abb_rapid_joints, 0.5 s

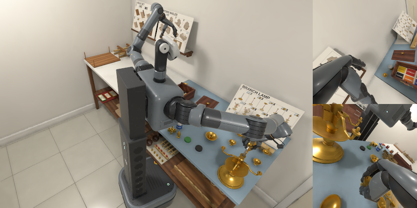R joints 78 66 -97 69 138 -87 -125, 531 -360 79, 0 0 -100, -67 75 0, 10, tips 17 34 121, 25 59 123, 6 62 124, -14 42 56. L joints 2 88 53 94 97 -107 -4, 400 548 496, 0 0 -100, -98 20 0, 96, tips 17 13 122, 29 -106 123, 6 -107 125, -18 -107 121. Torso joints 634. Base. Camera -330 -707 966, 36 68 -63, 90 -43 5
T_ROB_R: MoveAbsJ [78.1,66.3,-96.7,68.6,138.0,-87.2,-124.9], vmax, fine, tool0;
T_ROB_R: g_MoveTo 10.3;
T_ROB_R: Set_thumb [17.3,33.7,121.4];
T_ROB_R: Set_index [24.6,59.1,123.0];
T_ROB_R: Set_middle [5.6,61.9,123.6];
T_ROB_R: Set_ring [-13.5,42.4,56.4];
T_ROB_L: MoveAbsJ [2.0,88.5,52.6,93.7,96.8,-107.3,-3.9], vmax, fine, tool0;
T_ROB_L: g_MoveTo 96.0;
T_ROB_L: Set_thumb [16.9,12.7,121.9];
T_ROB_L: Set_index [29.1,-106.0,123.5];
T_ROB_L: Set_middle [5.6,-106.9,124.6];
T_ROB_L: Set_ring [-18.0,-107.0,121.0];
Set_torso [634.4];
Set_base [0.0,0.0,0.0];

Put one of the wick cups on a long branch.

T_ROB_R: MoveAbsJ [89.9,87.7,-95.9,87.9,142.4,-91.9,-108.3], vmax, fine, tool0;
T_ROB_R: g_MoveTo 0.0;
T_ROB_R: Set_thumb [19.3,54.7,113.4];
T_ROB_R: Set_index [23.6,49.1,119.0];
T_ROB_R: Set_middle [5.6,47.9,116.6];
T_ROB_R: Set_ring [-13.3,41.7,56.8];
T_ROB_L: MoveAbsJ [1.9,88.3,52.6,93.8,96.7,-107.2,-4.0], vmax, fine, tool0;
T_ROB_L: Set_thumb [16.9,12.6,122.0];
Set_torso [635.3];
